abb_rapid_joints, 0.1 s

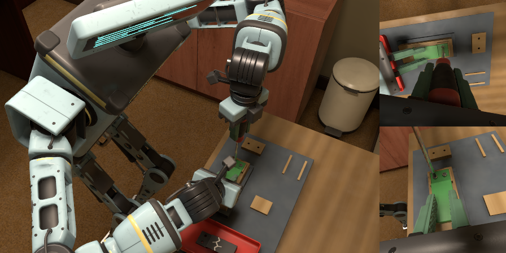R joints 108 55 -77 117 -67 50 -38, 465 -88 931, 2 79 -61, 100 -1 2, 20. L joints 142 7 -83 86 -70 100 -120, 457 -30 1050, 0 0 -100, 36 93 0, 29. Torso joints 341. Base. Camera 652 -632 1821, -31 56 -77, 88 48 0
T_ROB_R: MoveAbsJ [108.3,54.6,-76.6,116.9,-67.0,50.3,-38.2], vmax, fine, tool0;
T_ROB_R: g_MoveTo 19.6;
T_ROB_L: MoveAbsJ [142.2,7.1,-83.5,85.8,-69.9,100.0,-119.5], vmax, fine, tool0;
T_ROB_L: g_MoveTo 28.8;
Set_torso [341.2];
Set_base [0.0,0.0,0.0];

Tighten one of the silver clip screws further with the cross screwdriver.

T_ROB_R: MoveAbsJ [108.3,54.6,-76.7,116.8,-67.2,50.5,-38.0], vmax, fine, tool0;
T_ROB_L: MoveAbsJ [142.5,7.1,-83.7,85.8,-69.7,99.8,-116.0], vmax, fine, tool0;
T_ROB_L: g_MoveTo 0.0;
Set_base [0.0,0.2,0.0];
